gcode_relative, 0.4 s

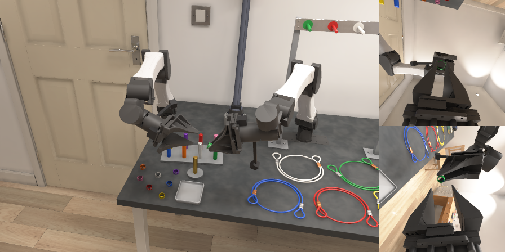R 501 -105 236, 17 92 -35, 0 35 93, 44. L 508 -40 210, -1 -98 -22, 100 -1 2, 19. Camera 1351 49 797, -84 -16 -52, -19 98 0

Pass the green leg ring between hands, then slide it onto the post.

T1 G91 G1 X-55.2 Y-29.1 Z-13.6 A-11.5 B0.4 C0.7 S44.0
T2 G91 G1 X-12.6 Y9.7 Z-8.9 A3.7 B12.1 C4.7 S15.0
